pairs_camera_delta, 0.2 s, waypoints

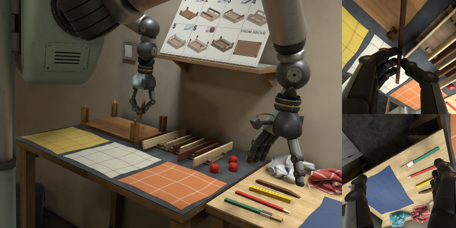R 261 131 881, -9 97 24, -47 -25 84, 126, tips 0 -75 145, 23 74 147, 0 74 147, -23 74 147. L -117 -18 1401, -12 95 27, 99 12 4, 2, tips 0 11 145, 23 -10 147, 0 -9 147, -23 -9 146. Base. Camera 480, 9 -97 -24

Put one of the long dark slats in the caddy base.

R: position x=+0 y=+0 z=+0 rotation rx=+0.0 ry=+0.0 rz=-0.1 | L: position x=-12 y=-3 z=+8 rotation rx=+1.1 ry=-6.8 rz=-1.5 grip=-2 thumb thumb_x=+0 thumb_y=-20 thumb_z=-11 index index_x=+0 index_y=+12 index_z=-5 middle middle_x=+0 middle_y=+12 middle_z=-5 ring ring_x=+0 ring_y=+11 ring_z=-5 | base forward=+0 left=+0 turn_left=+0.0
